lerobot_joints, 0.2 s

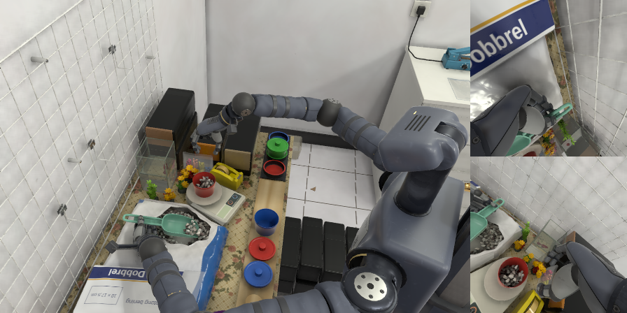R joints 86 32 -72 81 67 -68 27, 677 -113 189, 4 4 -100, 93 38 6, 45, tips 15 17 125, 24 76 125, 6 76 125, -10 40 66, -21 39 60. L joints 87 46 -107 80 -83 19 -28, 725 188 96, 66 -75 -5, -19 -22 96, 0, tips 16 -38 124, 22 -53 125, 3 -51 126, -13 -49 121, -27 -49 109. Torso joints 518. Base. Camera 125 691 1044, 36 -65 -67, -86 -50 3
{"right_j1.pos": 85.6, "right_j2.pos": 31.7, "right_j3.pos": -72.4, "right_j4.pos": 80.8, "right_j5.pos": 67.0, "right_j6.pos": -67.8, "right_j7.pos": 27.2, "right_grip.pos": 47, "right_thumb_x.pos": 15.3, "right_thumb_y.pos": 16.7, "right_thumb_z.pos": 124.6, "right_index_x.pos": 23.8, "right_index_y.pos": 76.5, "right_index_z.pos": 125.4, "right_middle_x.pos": 6.3, "right_middle_y.pos": 76.3, "right_middle_z.pos": 125.2, "right_ring_x.pos": -9.6, "right_ring_y.pos": 40.5, "right_ring_z.pos": 66.1, "right_little_x.pos": -21.4, "right_little_y.pos": 39.0, "right_little_z.pos": 59.8, "left_j1.pos": 87.4, "left_j2.pos": 46.0, "left_j3.pos": -107.2, "left_j4.pos": 79.8, "left_j5.pos": -82.6, "left_j6.pos": 18.9, "left_j7.pos": -28.2, "left_grip.pos": 0, "left_thumb_x.pos": 15.6, "left_thumb_y.pos": -38.5, "left_thumb_z.pos": 124.2, "left_index_x.pos": 21.9, "left_index_y.pos": -52.6, "left_index_z.pos": 125.2, "left_middle_x.pos": 3.1, "left_middle_y.pos": -51.0, "left_middle_z.pos": 125.5, "left_ring_x.pos": -12.7, "left_ring_y.pos": -49.0, "left_ring_z.pos": 120.6, "left_little_x.pos": -26.6, "left_little_y.pos": -48.9, "left_little_z.pos": 108.9, "t1.pos": 518.1, "forward.pos": 0.0, "left.pos": 0.0, "turn_left.pos": 0.0}

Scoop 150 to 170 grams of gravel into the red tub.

{"right_j1.pos": 85.6, "right_j2.pos": 31.5, "right_j3.pos": -72.4, "right_j4.pos": 80.6, "right_j5.pos": 67.0, "right_j6.pos": -67.8, "right_j7.pos": 27.1, "right_grip.pos": 46, "right_thumb_x.pos": 15.4, "right_thumb_y.pos": 16.7, "right_thumb_z.pos": 124.6, "right_index_x.pos": 24.0, "right_index_y.pos": 75.8, "right_index_z.pos": 125.5, "right_middle_x.pos": 6.3, "right_middle_y.pos": 75.8, "right_middle_z.pos": 125.4, "right_ring_x.pos": -10.5, "right_ring_y.pos": 40.5, "right_ring_z.pos": 65.6, "right_little_x.pos": -21.1, "right_little_y.pos": 38.7, "right_little_z.pos": 60.0, "left_j1.pos": 87.4, "left_j2.pos": 47.0, "left_j3.pos": -106.7, "left_j4.pos": 79.2, "left_j5.pos": -79.3, "left_j6.pos": 21.7, "left_j7.pos": -24.7, "left_grip.pos": 0, "left_thumb_x.pos": 12.4, "left_thumb_y.pos": -67.1, "left_thumb_z.pos": 110.5, "left_index_x.pos": 19.7, "left_index_y.pos": -37.3, "left_index_z.pos": 118.2, "left_middle_x.pos": 4.2, "left_middle_y.pos": -44.3, "left_middle_z.pos": 122.8, "left_ring_x.pos": -11.5, "left_ring_y.pos": -43.7, "left_ring_z.pos": 117.7, "left_little_x.pos": -24.7, "left_little_y.pos": -47.4, "left_little_z.pos": 108.2, "t1.pos": 517.9, "forward.pos": -0.1, "left.pos": 0.0, "turn_left.pos": 0.0}
